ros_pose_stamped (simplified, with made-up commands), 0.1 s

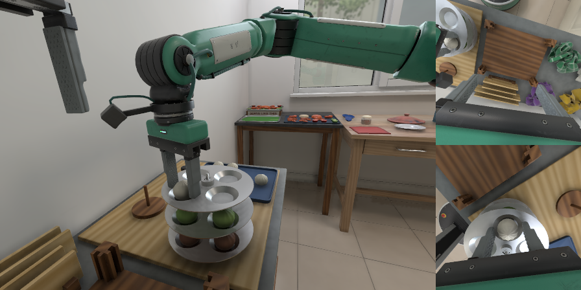R 609 3 983, -1 0 -100, 90 -44 -1, 52. L 639 206 1151, 0 0 -100, 0 100 0, 110. Base. Camera 449 302 1164, 27 -91 -31, -96 -27 -5
right_pose: {position: {x: 0.6091, y: 0.0027, z: 0.9826}, orientation: {x: -0.848, y: -0.530, z: 0.005, w: 0.001}}
right_gripper: {position: 0.0519}
left_pose: {position: {x: 0.6386, y: 0.2057, z: 1.1515}, orientation: {x: 0.001, y: -1.000, z: 0.000, w: 0.001}}
left_gripper: {position: 0.1100}
base: {forward: 0.0000, left: 0.0000, turn_left: 0.000}

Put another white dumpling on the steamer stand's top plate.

right_pose: {position: {x: 0.6087, y: 0.0022, z: 0.9862}, orientation: {x: -0.848, y: -0.530, z: 0.005, w: 0.001}}
left_pose: {position: {x: 0.6387, y: 0.2057, z: 1.1515}, orientation: {x: 0.001, y: -1.000, z: -0.001, w: 0.000}}
base: {forward: 0.0001, left: 0.0001, turn_left: 0.000}
